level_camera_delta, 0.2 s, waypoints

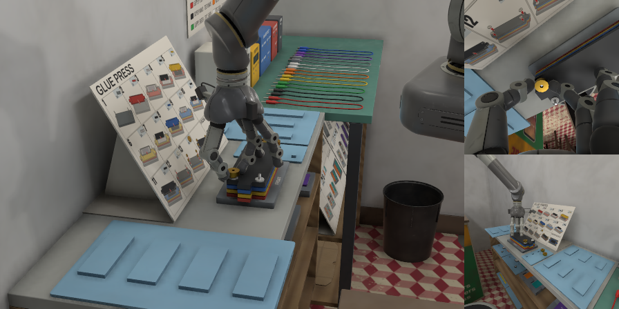R -3 541 1197, 0 100 1, 76 -1 65, 24, tips 0 -25 175, 30 100 175, 0 22 177, -30 96 175. Base. Camera 616, 0 39 92, 100 1 0

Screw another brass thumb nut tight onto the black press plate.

R501498500500502500500t500502501i500525482m500502501r500529482 B500500500
